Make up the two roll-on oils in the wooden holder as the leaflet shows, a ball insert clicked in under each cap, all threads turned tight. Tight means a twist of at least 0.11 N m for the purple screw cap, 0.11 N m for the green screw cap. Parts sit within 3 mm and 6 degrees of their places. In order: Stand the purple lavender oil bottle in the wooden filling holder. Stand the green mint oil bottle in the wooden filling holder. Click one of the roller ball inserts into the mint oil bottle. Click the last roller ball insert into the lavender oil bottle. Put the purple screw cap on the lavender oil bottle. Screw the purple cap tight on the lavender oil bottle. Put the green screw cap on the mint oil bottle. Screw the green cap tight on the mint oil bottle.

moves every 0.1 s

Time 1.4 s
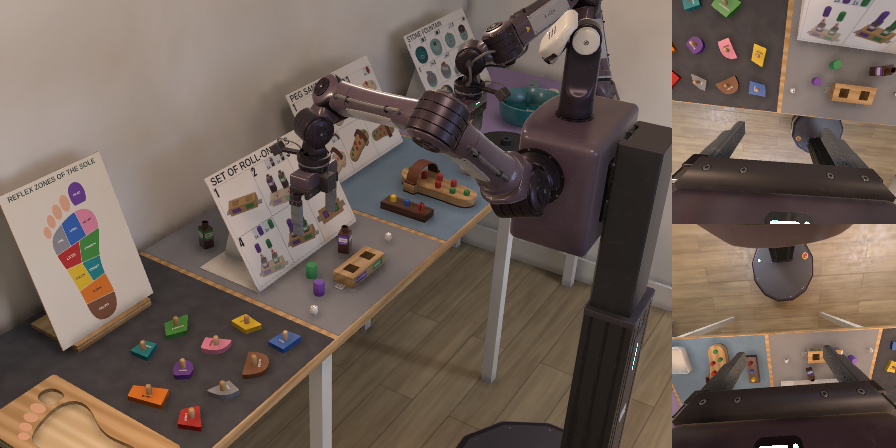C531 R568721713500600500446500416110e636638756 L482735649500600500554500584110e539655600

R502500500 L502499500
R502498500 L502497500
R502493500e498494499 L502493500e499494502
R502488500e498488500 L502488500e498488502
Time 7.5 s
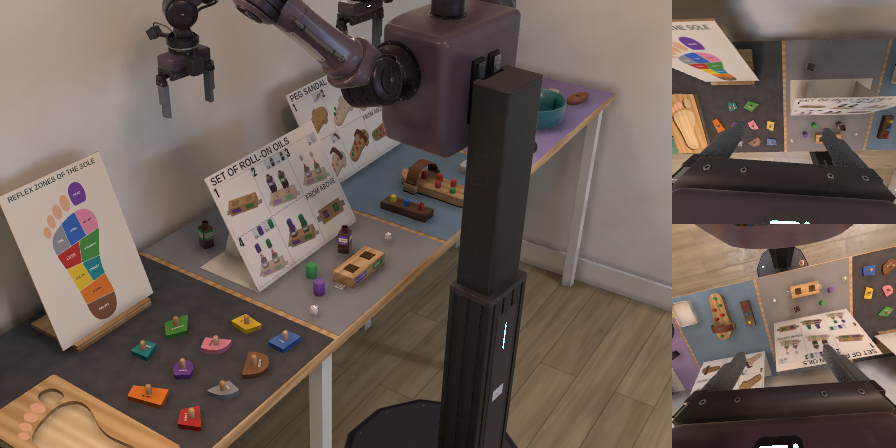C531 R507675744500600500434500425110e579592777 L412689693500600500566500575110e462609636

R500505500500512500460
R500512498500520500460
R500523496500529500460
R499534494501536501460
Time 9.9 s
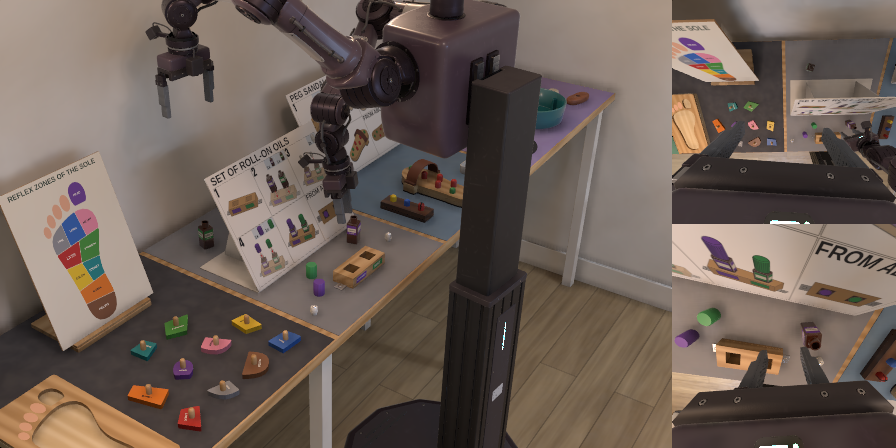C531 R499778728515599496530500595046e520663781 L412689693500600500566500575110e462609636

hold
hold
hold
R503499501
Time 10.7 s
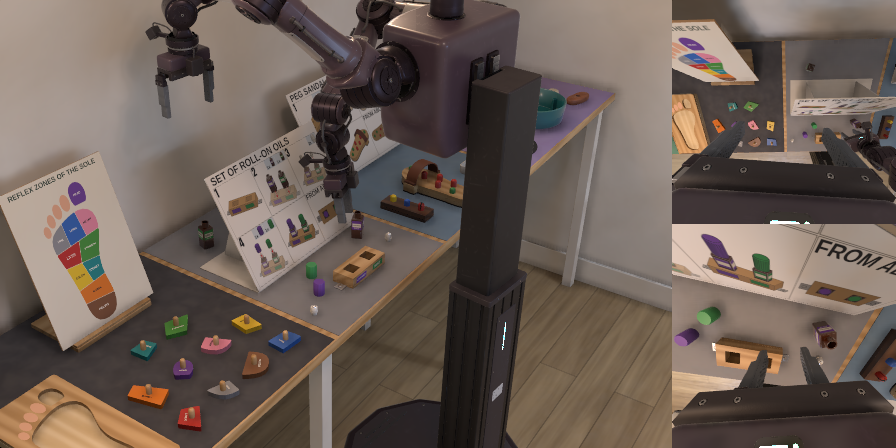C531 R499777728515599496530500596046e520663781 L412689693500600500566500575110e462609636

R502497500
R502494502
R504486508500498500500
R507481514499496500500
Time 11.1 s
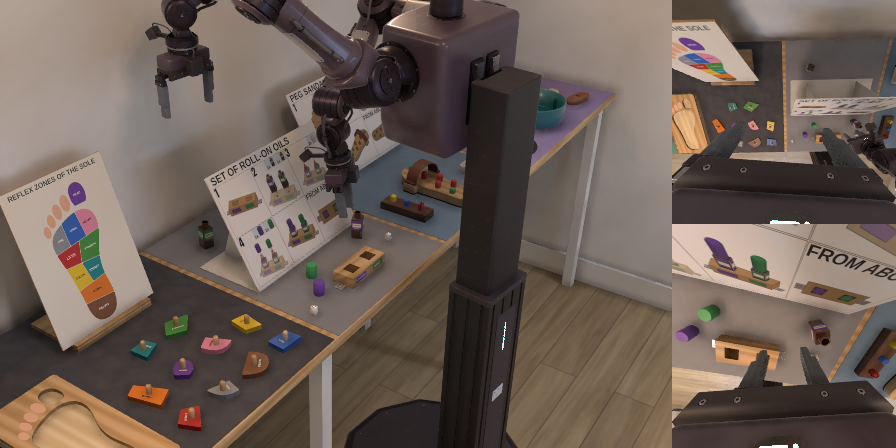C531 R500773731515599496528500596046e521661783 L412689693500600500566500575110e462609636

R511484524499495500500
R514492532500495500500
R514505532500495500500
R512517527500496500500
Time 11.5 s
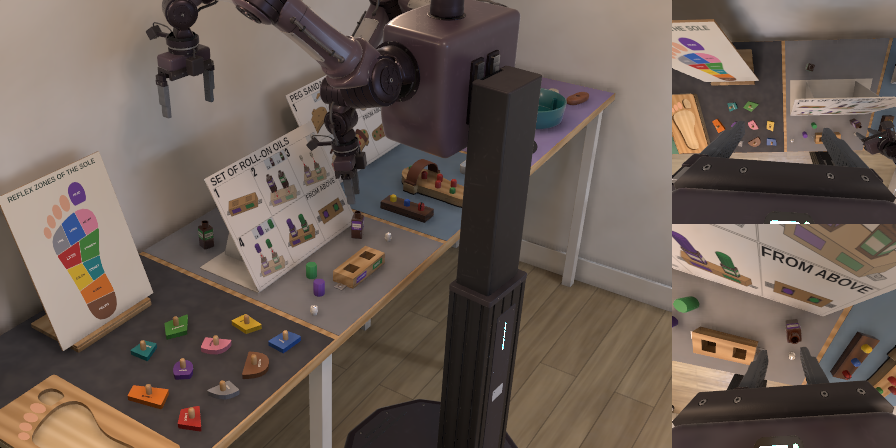C531 R505772744516599496520500598046e527655792 L412689693500600500566500575110e462609636

R508520517500497500500
R504517507
R502511503500499501500
R502505501
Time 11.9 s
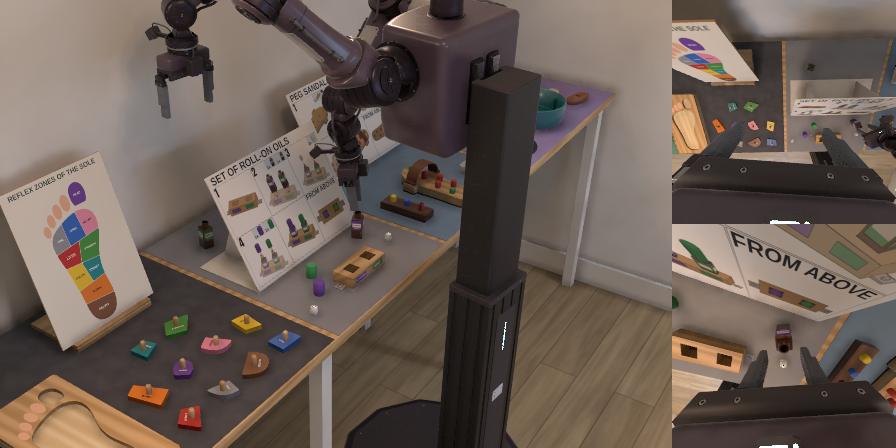C531 R506779747515599497518501598046e528659793 L412689693500600500566500575110e462609636

R502501500
hold
hold
hold
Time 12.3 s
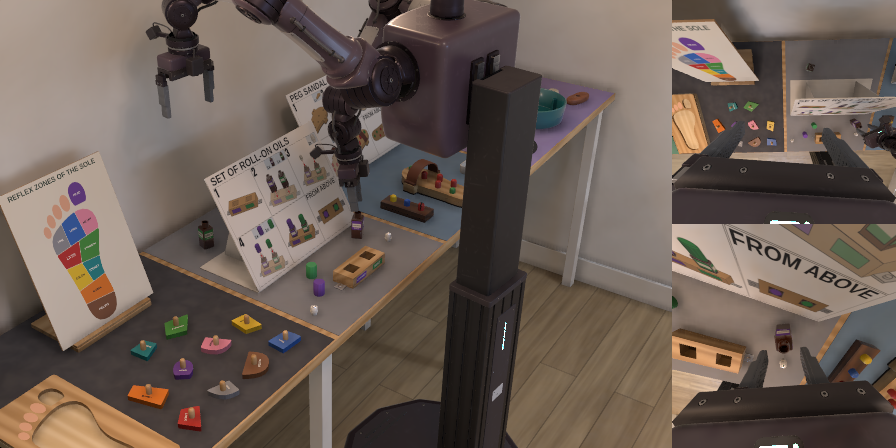C531 R506779747515599497518501598046e528660793 L412689693500600500566500575110e462609636

R501503500
R501508500501500500500
R502517500
R502526500e501528498
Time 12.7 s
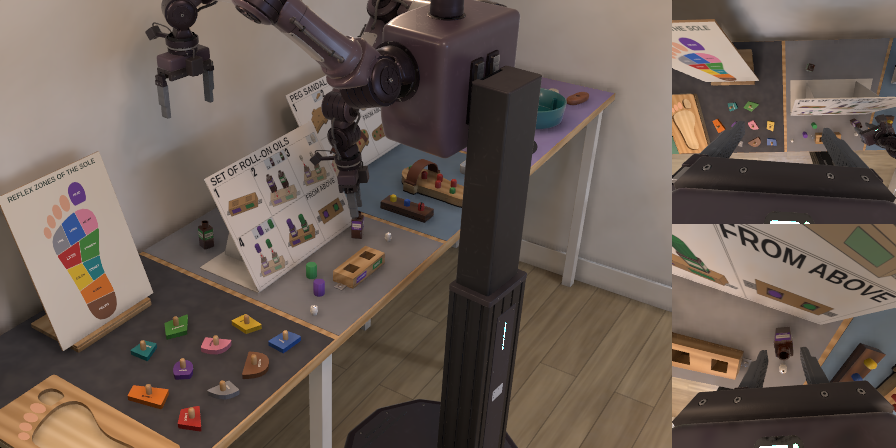C531 R506785747515599498518500598046e527663792 L412689693500600500566500575110e462609636

R503528501e505534501
R504526501e506532500
R503517500e505522500
R502507500e503511500
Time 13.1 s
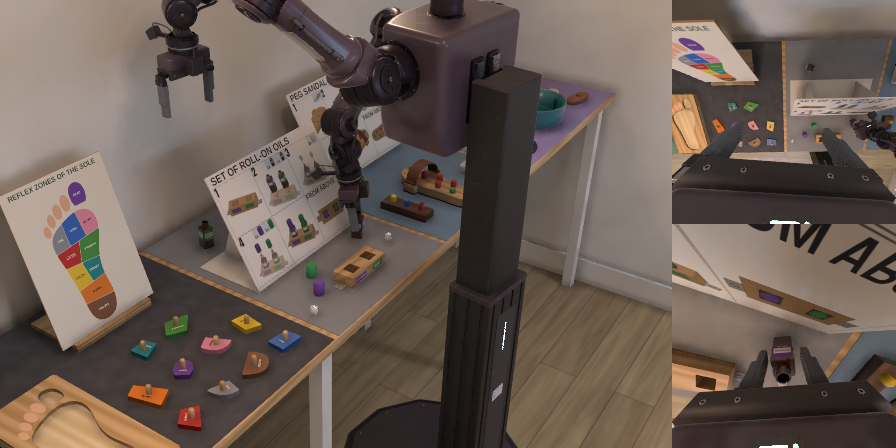C531 R507795747516599497518500598046e530675793 L412689693500600500566500575110e462609636

Re501505500
hold
hold
R501499500500500500460
R501500500500500500460
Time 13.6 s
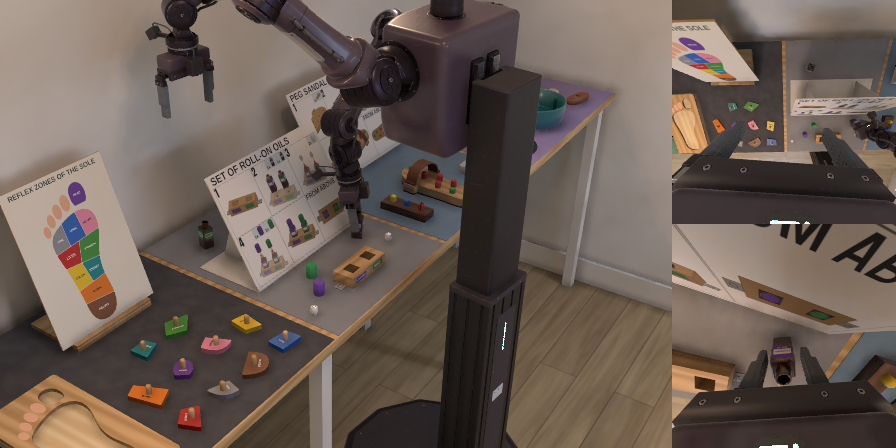C531 R507795747515599498518500598046e530677793 L412689693500600500566500575110e462609636

R501500500500500500460
R502499500500500500460
R502499500500500500470
hold
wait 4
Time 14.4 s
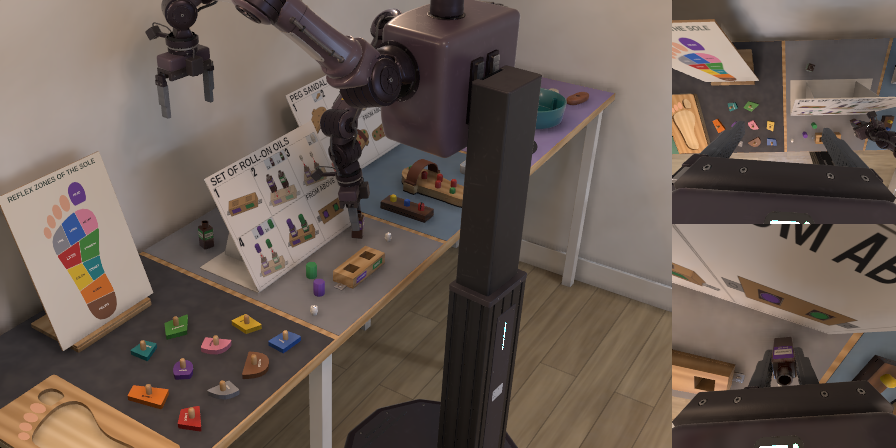C531 R507795747516599498518500598029e530677793 L412689693500600500566500575110e462609636

R501497500e502502501 L503499499500502500500
R501492500500501500500e504501504 L503500497501504501460
R502481499500507500500 L505504491504508504460
R502469496500514500500 L508507484507511507460e510512464
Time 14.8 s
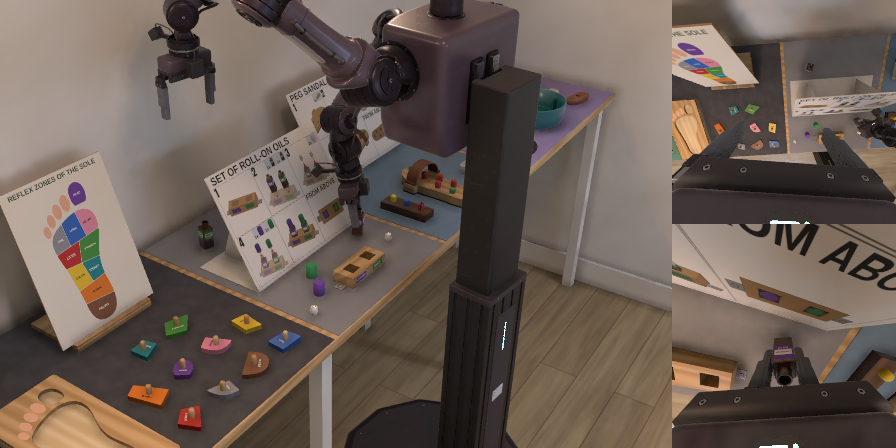C531 R507791747516599497522500597029e532676795 L413690691498600503571500571107e463611631

R501459488500523500500 L510509479510511509460e516517453
R501454481500532500500 L511510477511509510460e516530448
R500457475500537500500 L511511481511507509467e513539453
R499462471500538500500 L509510487510506507500e515533464
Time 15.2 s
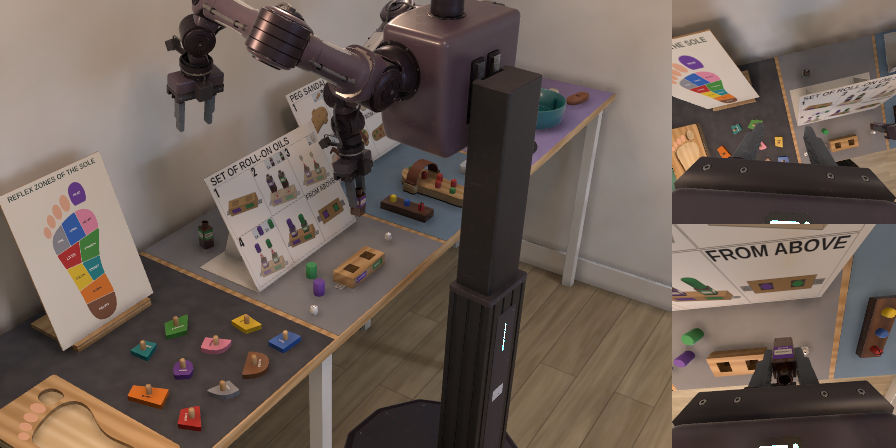C531 R507774741513599491557500582029e536671800 L416694683487598518580500561057e471624608

R497468466500538499500 L507510491509506507500e522519473
R496472460500539499500e487502488 L506512491509505507500e529510476
R496481454500540500500e479499480 L507515492511506507500
R496492451500540500500e477505475 L507518494514507508500
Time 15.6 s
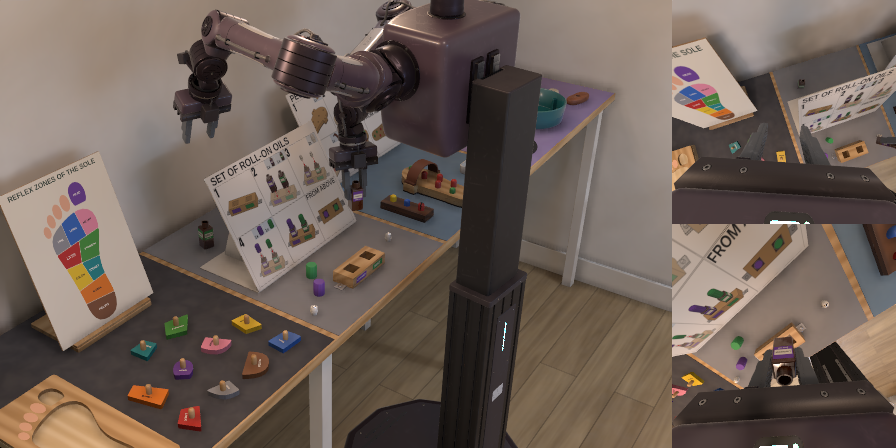C531 R505761724506599485593500536029e531671795 L418700679479592534585500553045e484630596

R496504452500541500500e479517471 L504524504515509508500
R496513457500541500500 L500529518515511507500
R497519466500538500500 L493532535513513505500
R498522474499533500500 L488532548509514504500
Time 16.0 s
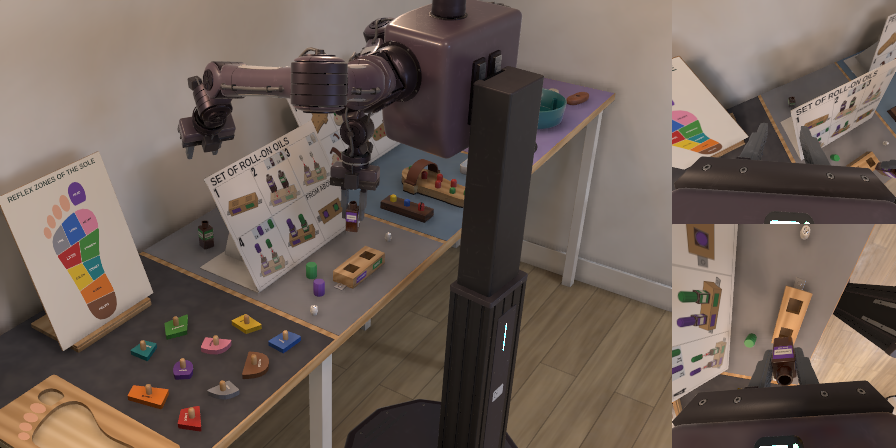C531 R503765702496599486595500469029e523680782 L418713686477577559593500536045e484636593

R499523482499525500500 L487532554505515502500
R501520490500516500500 L487530555502516500500
R502513495500509501500 L488529553500518500500
R503507498500504501500 L489529551498519500500
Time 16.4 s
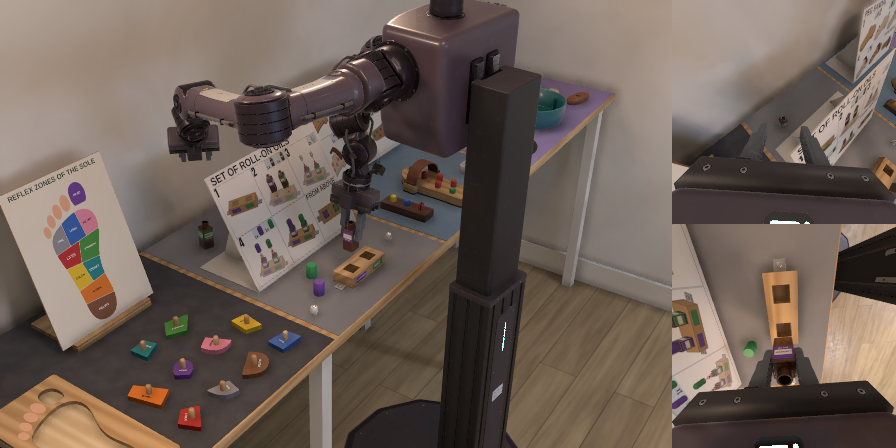C531 R502773697492599487583499445029e523688776 L411725707490574567599500515045e460658604

L491531547495523501500e457559559
R502500500 L493534543492528501500
L498536536491531502500
L502539525490534504500e475510580
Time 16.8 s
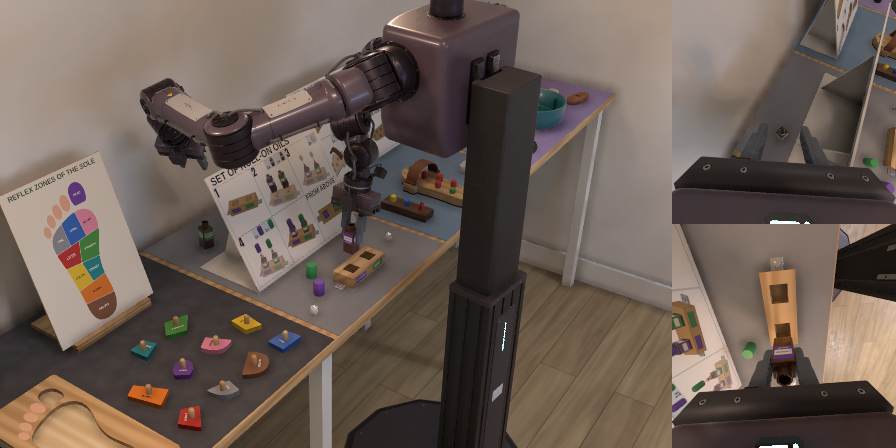C531 R503775696491599487582500443029e523689776 L406743729518580557596500471045e443679634

L504543514490534506500e482500578
L505549505491533507500
R502499499 L505551499493528506500
L503547497495519505500e506504557
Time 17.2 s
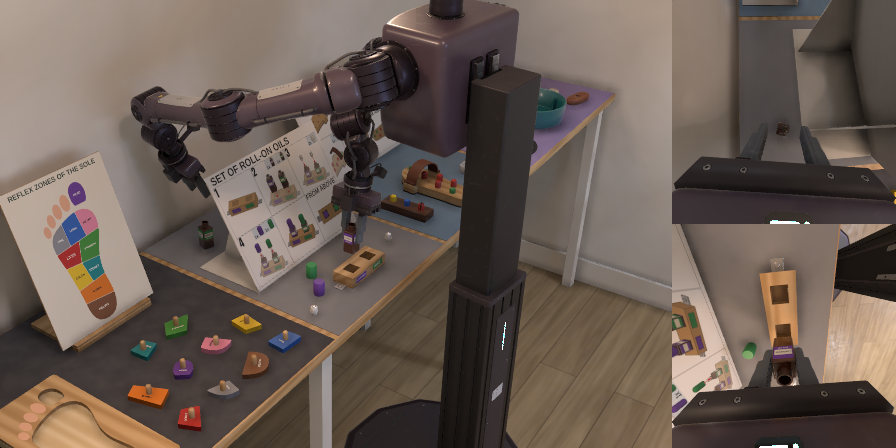C531 R503775696491599487582500443029e523689775 L408764733534589532570499429045e439680665

L502539497497511504500e509505543
L501527497499506503500e510509532
L502518498e508508523
L503510499500501501500e505504514
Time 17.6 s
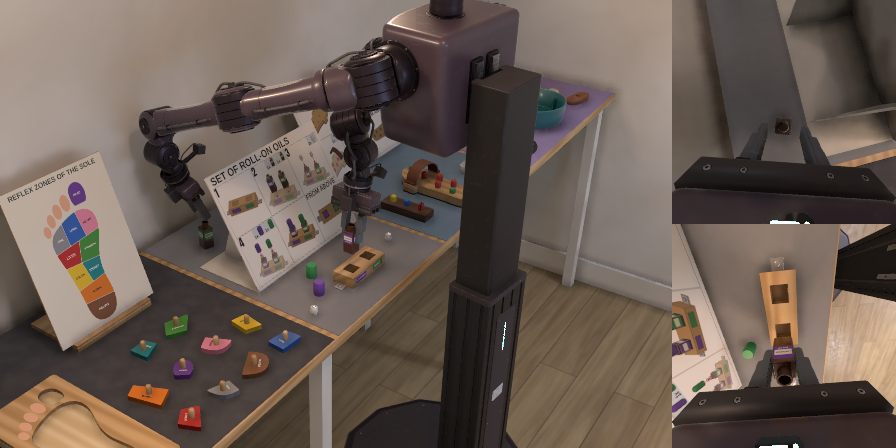C531 R503775696491599487582500443029e523689775 L407777732534590526561500421045e442682678

L503503499e503501508
Le502501506
hold
hold
hold
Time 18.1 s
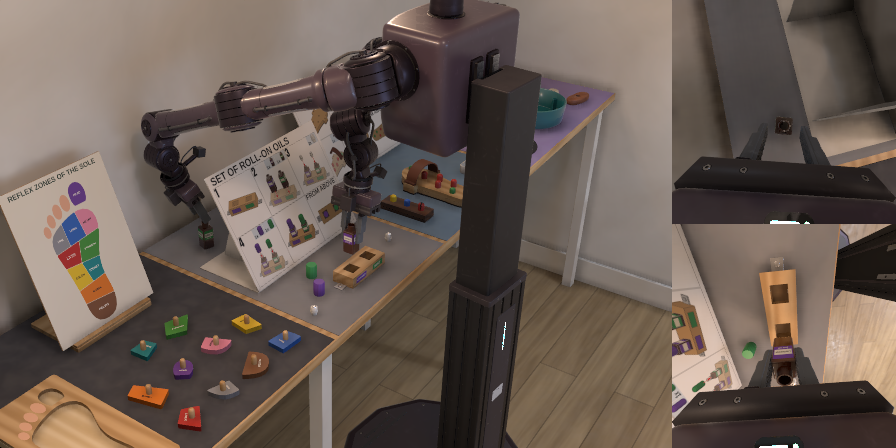C531 R503775696491599487582500443029e523689775 L407779732534591526561500420045e443682679

R502500500499500500500 L504498499
R502506501495500500500
R502513501491501499500
R502518501490501499500
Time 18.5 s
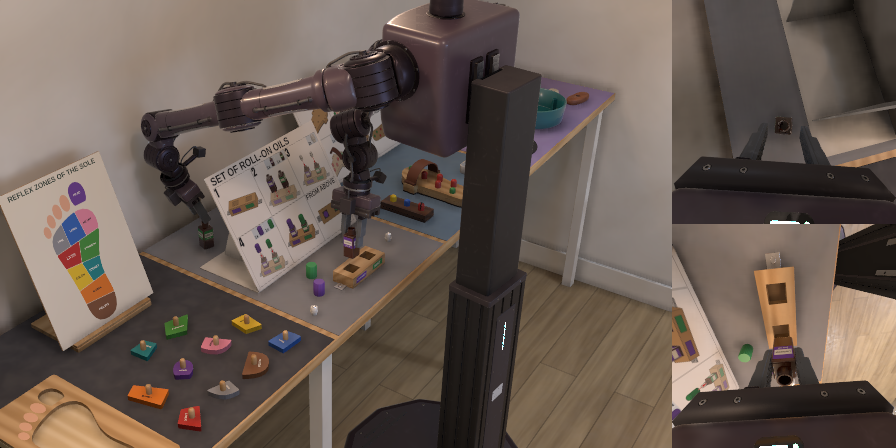C531 R503779696493597478582494443029e526691779 L407779732533591526561500421045e443682679

R502520501490500499500
R502517501491500499500
R501513501493500499500e510504510
R501507500496500499500
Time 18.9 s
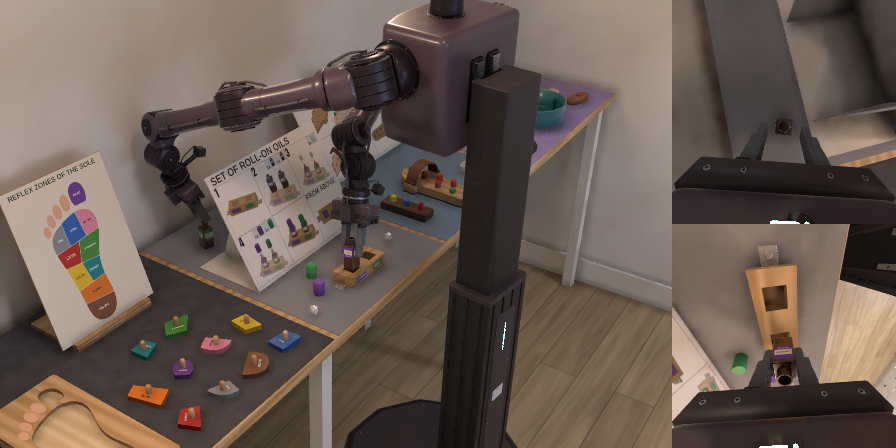C531 R503786697495594467582485444029e533695785 L407779732533591526561500421045e443682679

R501503501498500500500
R501502503
R501501505
R501499505
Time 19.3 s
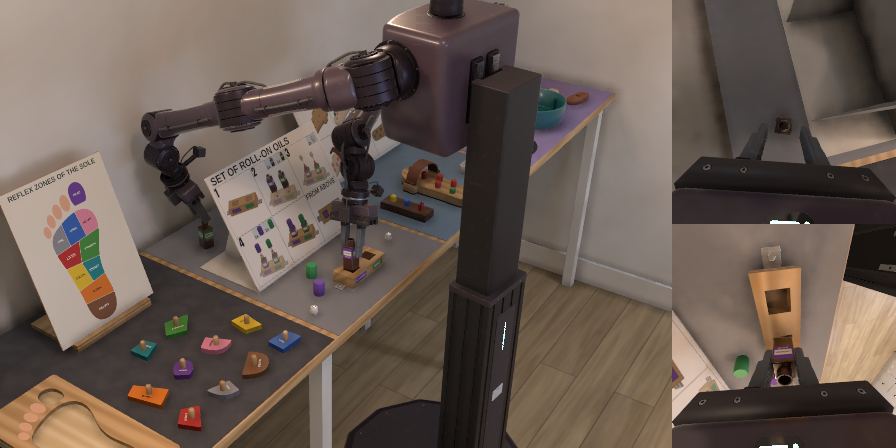C531 R502787698494594466582485444029e534695786 L407779732533591526561500421045e443682679

R501499503501500500500
R501501501504500500500
R502502500506500501500
R502503499508500502500
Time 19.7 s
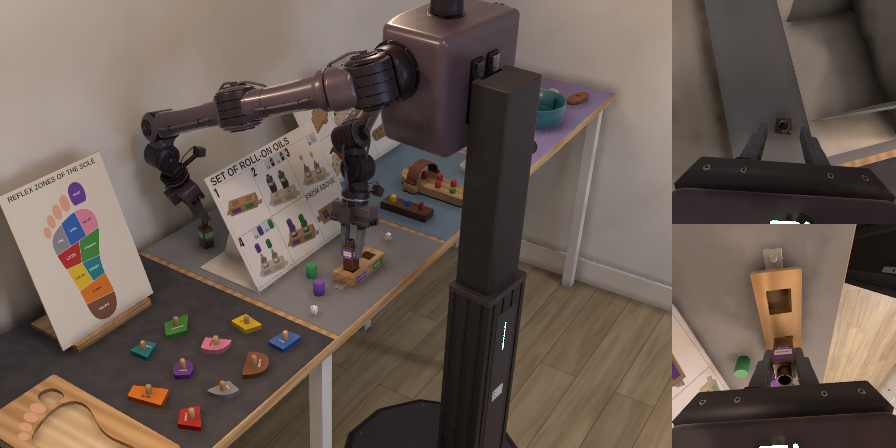C531 R503788698493596471582489444029e532695784 L407779732533591526561500421045e443682679

R502503499510500502500
R502504498510500501500
R502505497509500501500
R502503498506500501500
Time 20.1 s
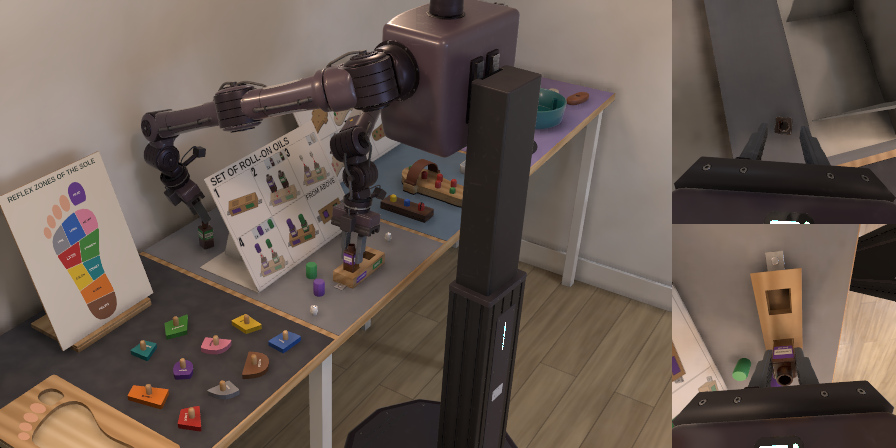C531 R503790697491599485582499443029e527696776 L407779732534591526561500421045e443682679

hold
hold
R502503499 L504501500
R502507500 L505506500
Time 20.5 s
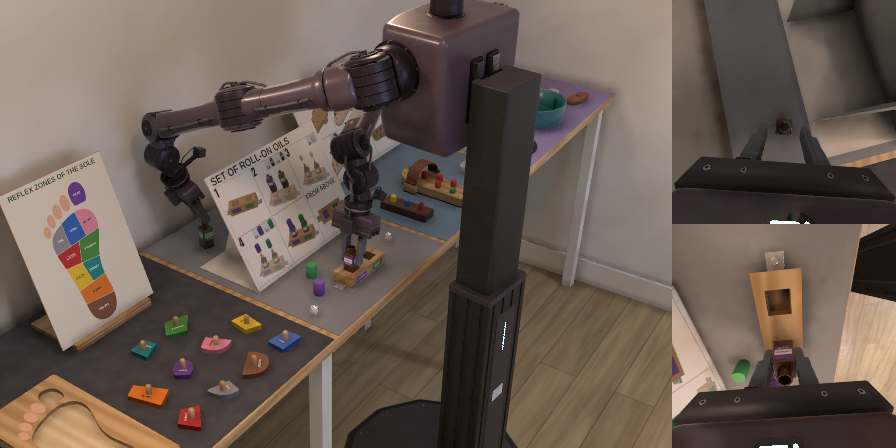C531 R503791697491599486582499443029e527696774 L407780733534591526561500421045e443683680

R501508500 L506516500500501500500
R501506500 L507525501
R501503500 L508526503
L507521502
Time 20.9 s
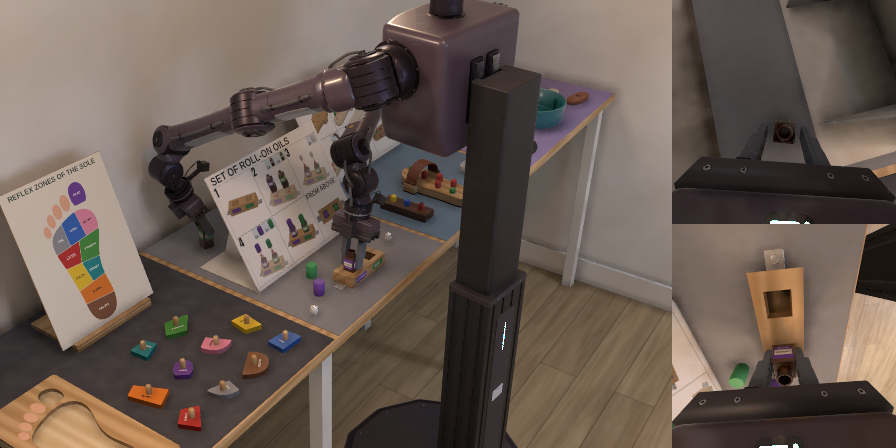C531 R503793697491599486582499443029e527698774 L409790734534590525560500420045e449689689

L505513501
L504506499
L504501499e499501499
Le499500498
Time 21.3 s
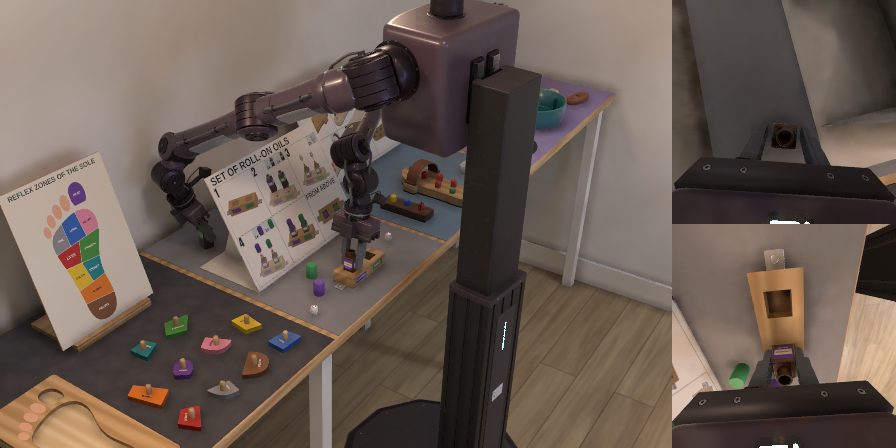C531 R503793697491599486582499443029e527698774 L410794734534591525560500420045e451692690

hold
R502500500500500501517 L503497500500500500460
L504498499500500500460
L503498499500500500460
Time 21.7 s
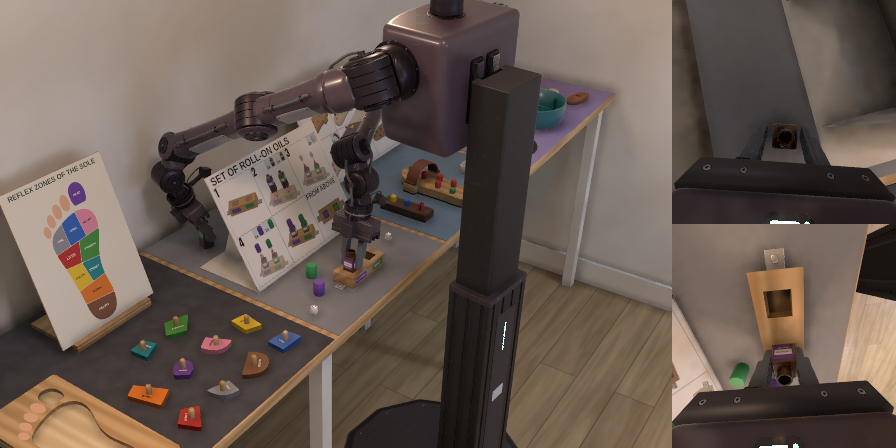C531 R503793697490599486582500443029e527698774 L410794734534590526560500420045e451692690

hold
L504498499500500501464
hold
hold
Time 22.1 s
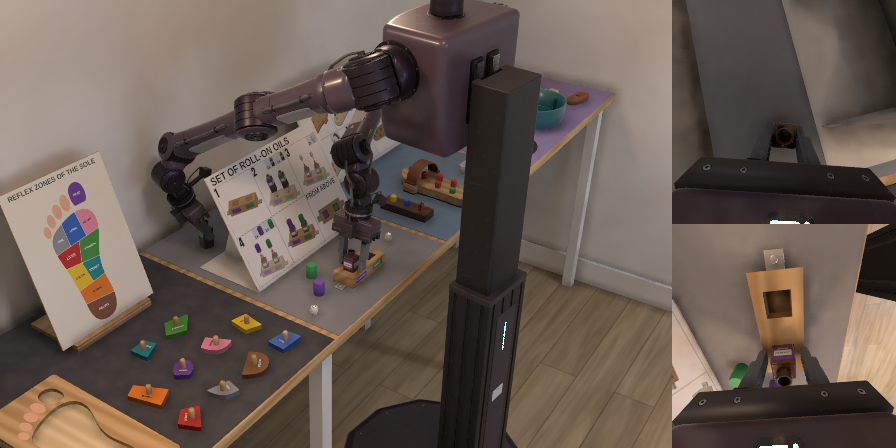C531 R503794697491599486582500443046e527698774 L409794734534591526560500420029e450692689

hold
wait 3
R501496500 L503495499
R501491500 L503491499
R501480500e496490504 L505482502500499500500
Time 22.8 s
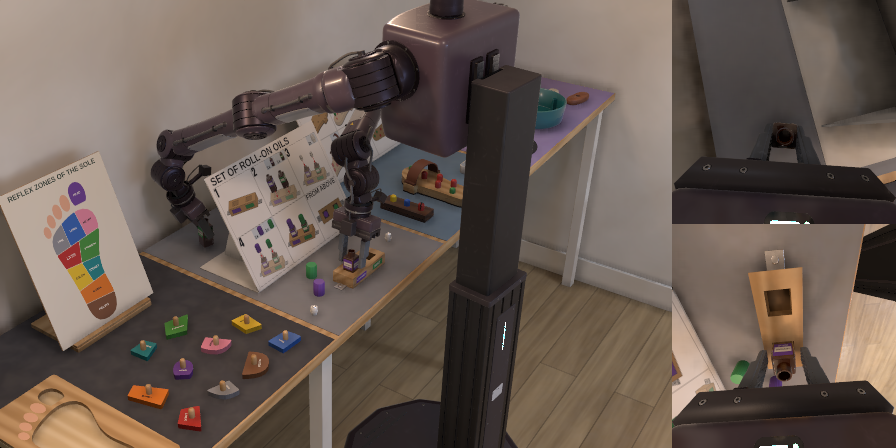C531 R503791697491599486582500443046e527697774 L409792734534591526560500420029e450691689

R502470501e495486507 L508472507500498500500
R505461507e497482514 L513459516500498499500
R510457516e501479521 L517449524500498499500
R518457528 L521446529500497500500
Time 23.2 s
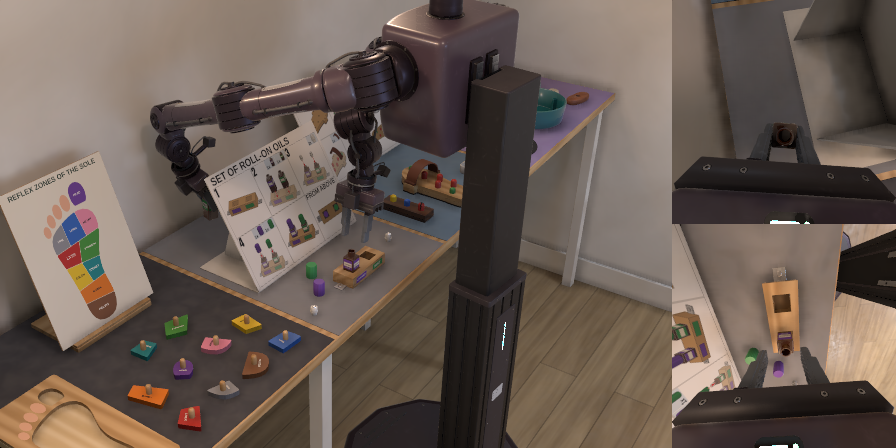C531 R504776700490599486582500443046e526689780 L412777741533591527563500422029e442682679

R525461539e515468541 L524448532500497500500
R532471547501500499500e521464543 L525449534500498500500
R536481551503500498500e529471541 L525449534500498500500e497476509
R538490552505500496500e534479537 L526450531500497499500e497470510
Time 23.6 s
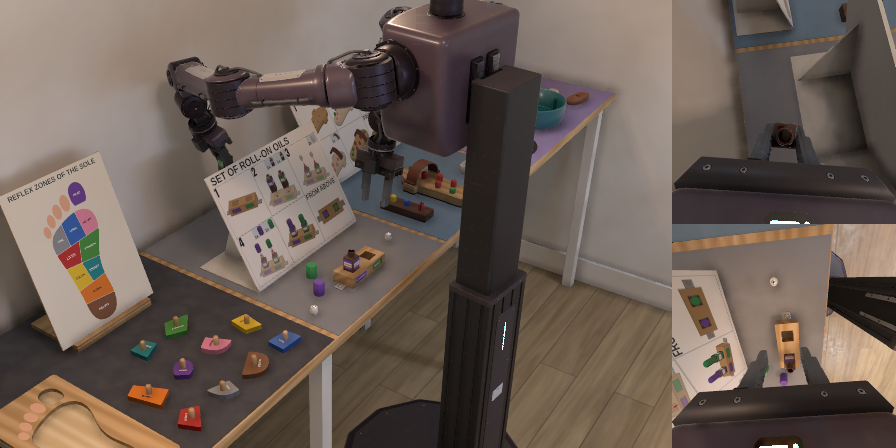C531 R517762720491599488582500443046e535676798 L422754756531591528566500425029e439673676

R538497551506500495500e530472530 L528451529500497499500e500472512
R535502546506500495500e528473524 L531452526500497500500e501474511
R530506539506500495500 L534453523500496500500e500473509
R522511528505500496500 L540456517500495500500e501476503
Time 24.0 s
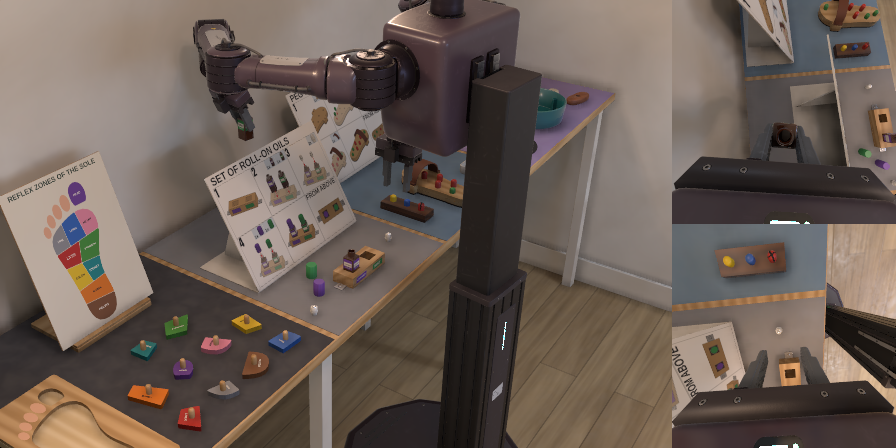C531 R531763741498600497582500443046e548667809 L435733769530591529570500429029e439660678

R514513517503500498500 L546461509500495500500e499486497
R507510508502500499500 L551470496500495499500e496496488
R502506502 L554481485500495499500e496500483
L553495474500495499500
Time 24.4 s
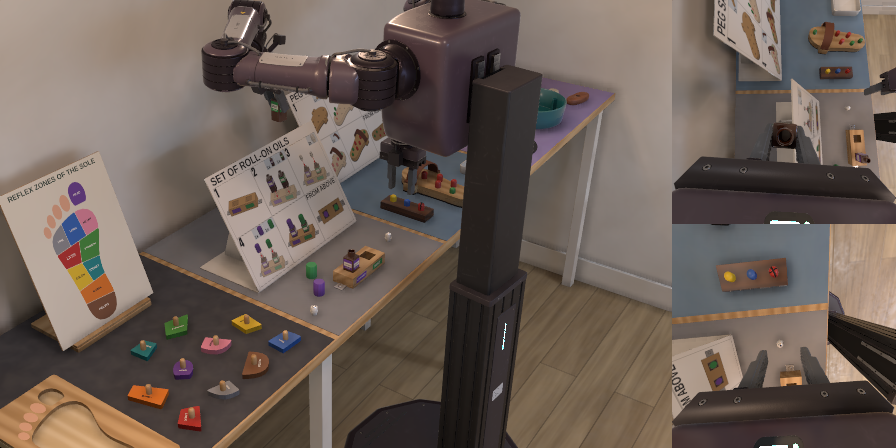C531 R535768746500600500582500443046e552669811 L460720767527591532576500435029e438657672

L552505467500495499500
L548514464500496500500
L545522462500498500500
L542528461500498499500e500516476
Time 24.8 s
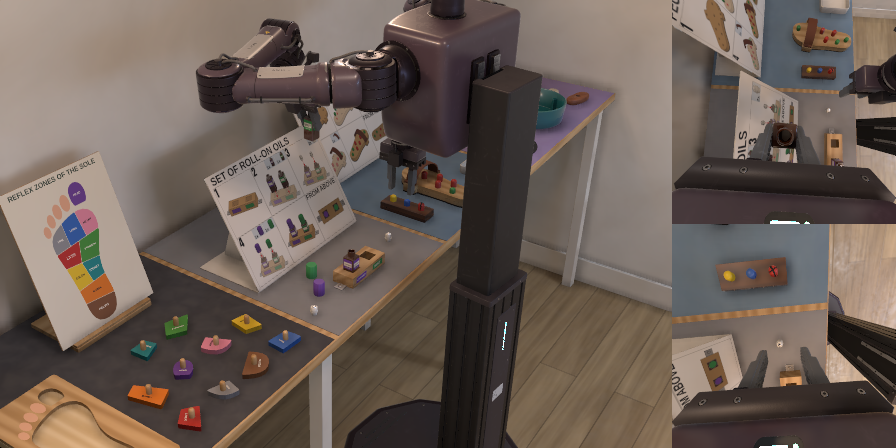C531 R535767746500600500582500443046e551669811 L480727751525591534580500440029e436663661

L539531461e502520478
L537533461500499500500
L536535461500499500500
L534537462500499500500
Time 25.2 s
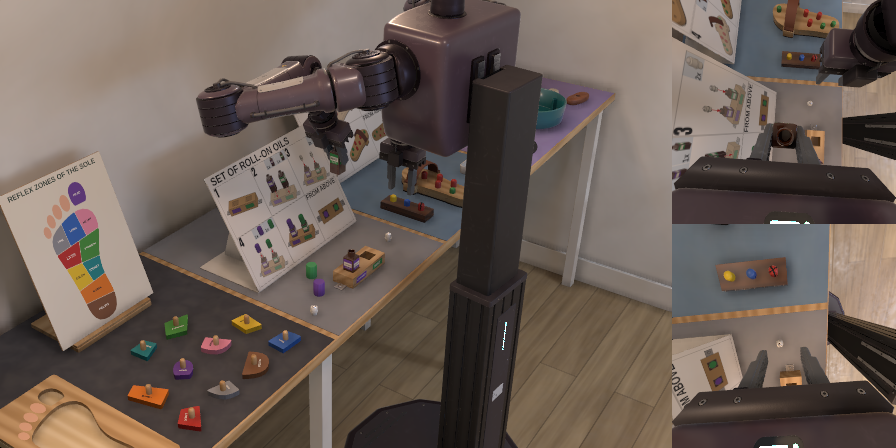C531 R535767746500600500582500443046e551669811 L497743734525591534581500442029e438672651

L532539463
L531541464
L529541466e510520478
L524538471500499500500e510517479
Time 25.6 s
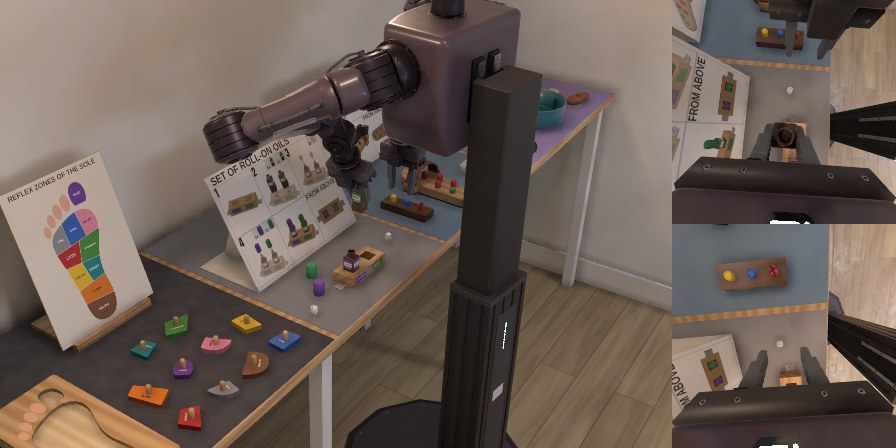C531 R535767746500600500582500443046e552669811 L508759721525591534581500442029e442682642

L519534476e510515481
L513528483
L508521490
L505513495
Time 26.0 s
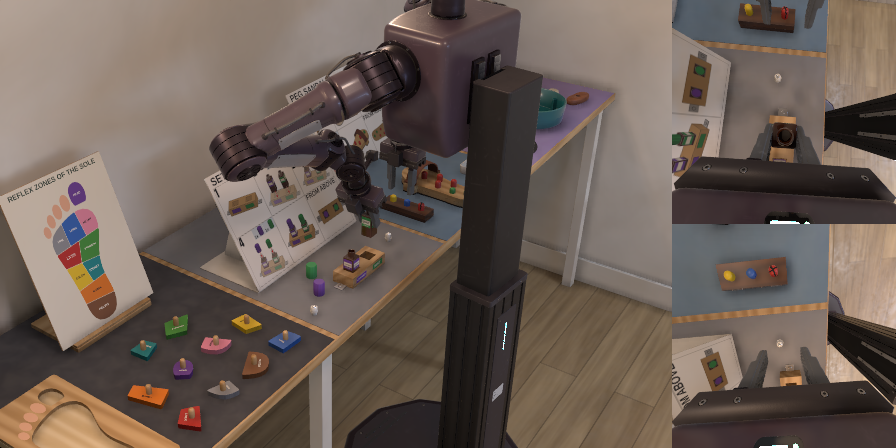C531 R535767746500600500582500443046e552669811 L514773713524591534582500443029e446688635

L502506499
L501502500
hold
hold
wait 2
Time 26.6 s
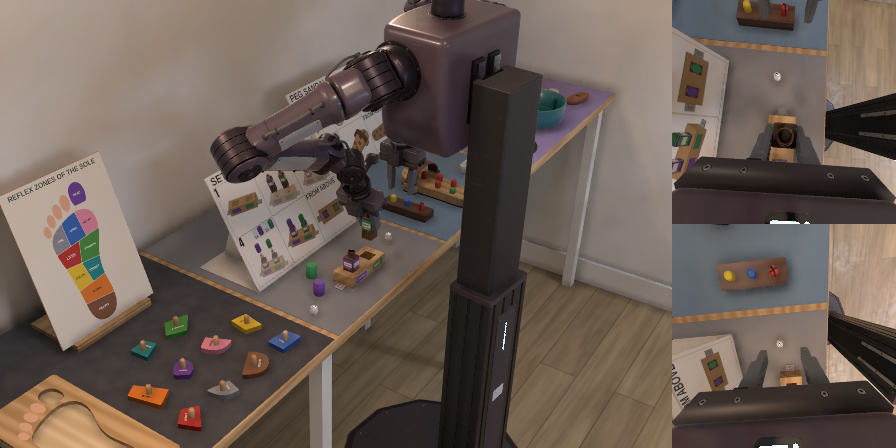C531 R535767746500600500582500443046e552669811 L515774713524591535582500443029e447689635

hold
L502499500
R500500499
L502499499
hold
R502500500
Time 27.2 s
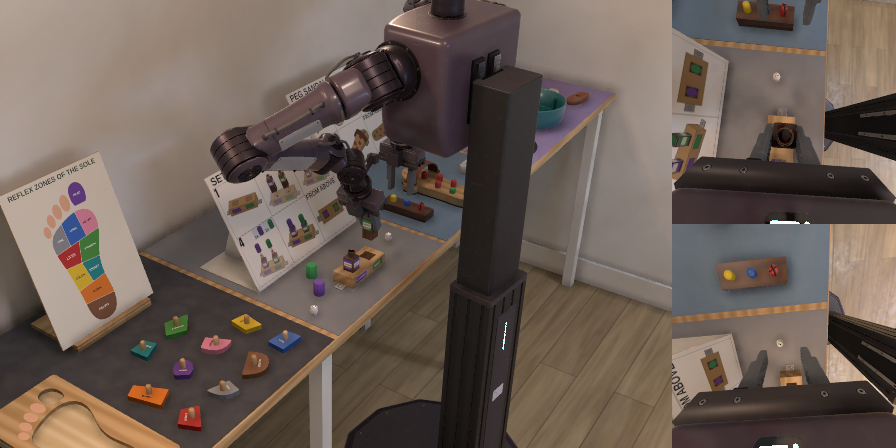C531 R535768746500600500582500443046e551669811 L515774713524591535582500443029e447689635

L501501500
L499507499500499504500
L497514497500499508500
L498519498499500510500
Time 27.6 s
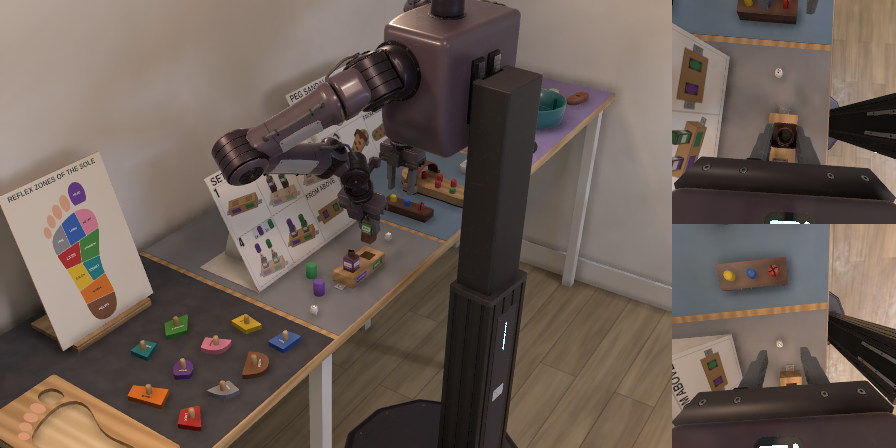C531 R535768746500600500582500443046e551669811 L514776712520592535582503443029e447691636

L500520499499500510500
L502517500499500509500
L503513500499500507500
L502508500499500504500
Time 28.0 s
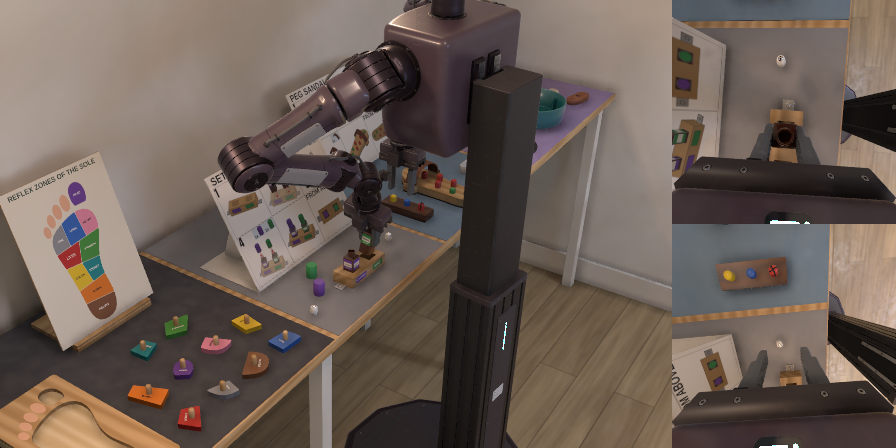C531 R535768746500600500582500443046e551669811 L514785712506594533581514443029e449698641

L501504500
L504502500
L506501500
L505500500e499501505
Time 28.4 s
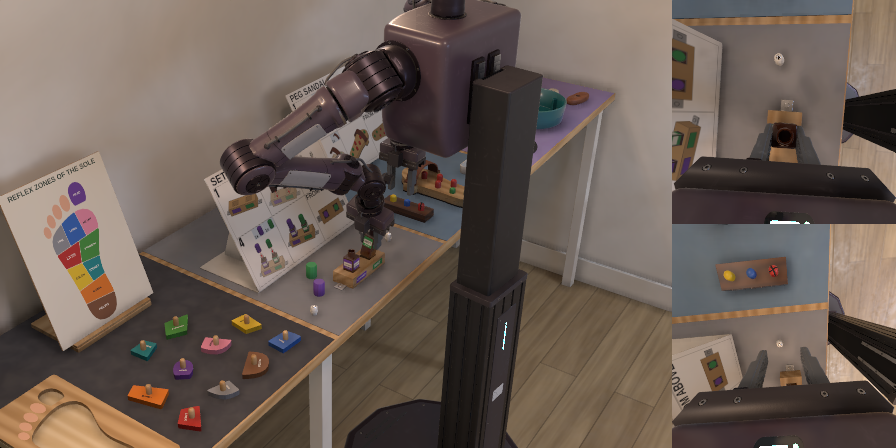C531 R535768746500600500582500443046e551669811 L515787713505595532581515443029e450699642

L504500500
L503501500501500497500
L502502500502500493500
L501502499502500491500
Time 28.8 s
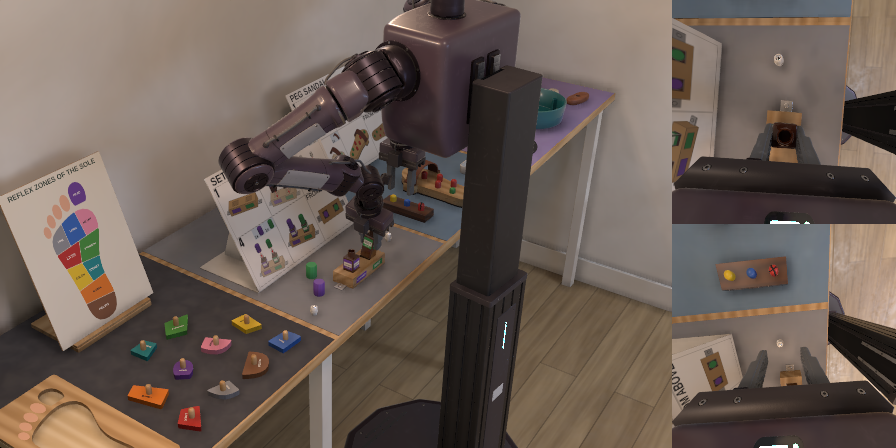C531 R535768746500600500582500443046e551669811 L515787713507594533581513443029e449698642

L501502499502500490500
L500503499501500490500
L499503499501500490500
L500502499501500494500
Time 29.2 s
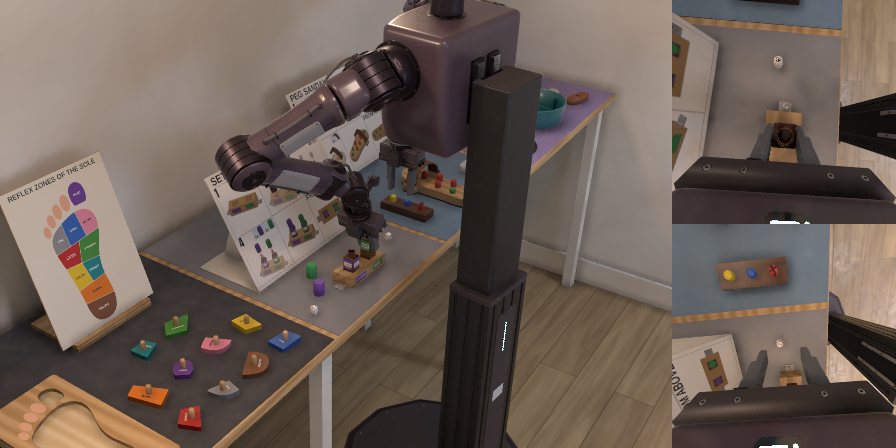C531 R535768746500600500582500443046e551669811 L514789712523591535583501444029e448694637

hold
hold
L501504499
L501508499
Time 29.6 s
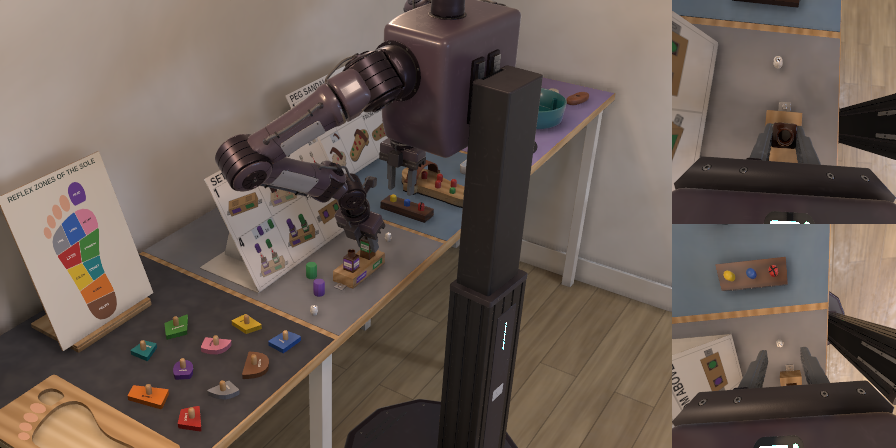C531 R535768746500600500582500443046e551669811 L514790712524590536583501444029e449694636

L501509499
L501507500500500499517
L502503500
hold
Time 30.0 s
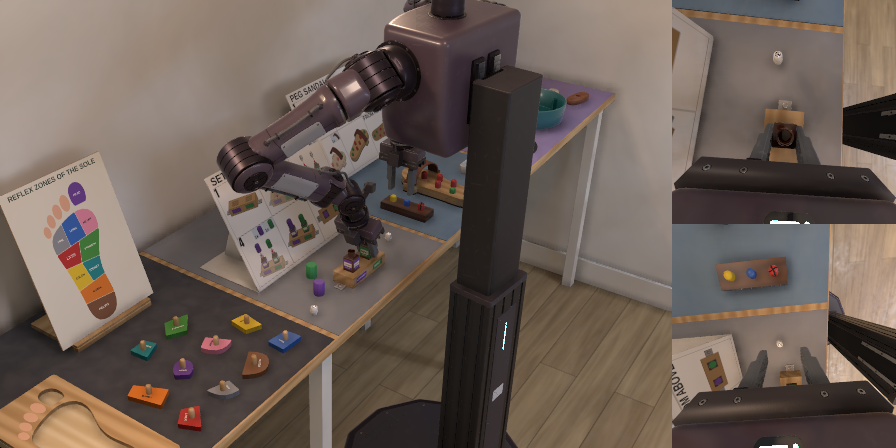C531 R535768746500600500582500443046e551669811 L514793712525590536583500444030e449695637

hold
hold
L500500500
hold
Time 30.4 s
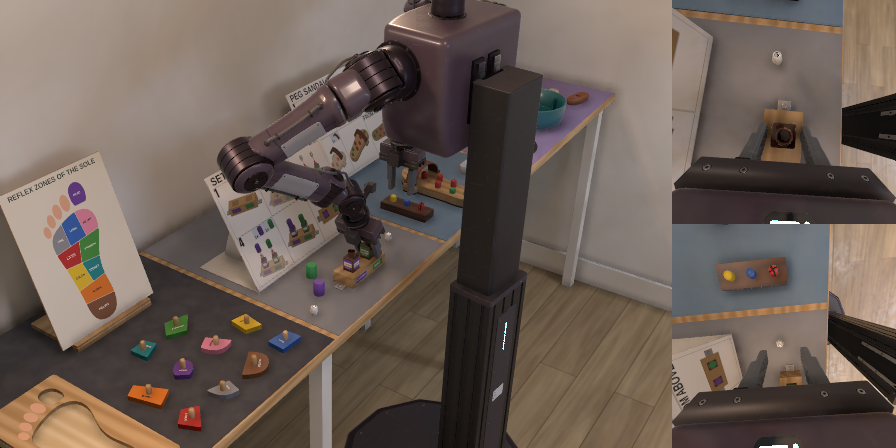C531 R535768746500600500582500443046e551669811 L514793712525590536583500444046e449695637

R500499502 L501497500
R499499505499500501500 L501492499
R496497515497500502500 L501484499
R494494527495500504500 L501477500
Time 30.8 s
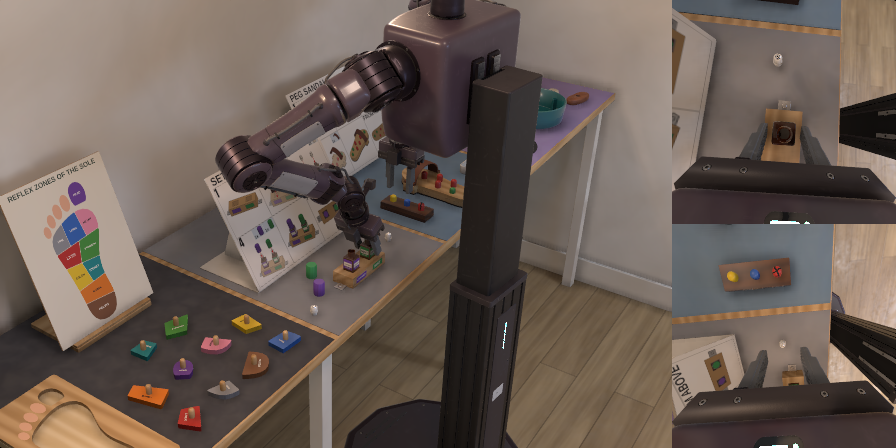C531 R533767749499600498582499443046e557667814 L514789712525590536583500444046e449694636

R496490539493500505500 L499474499
R501488546492500506500 L494475495500500501486e496482491
R511488546492500506500 L483479486
R521490541493500506500 L472485476
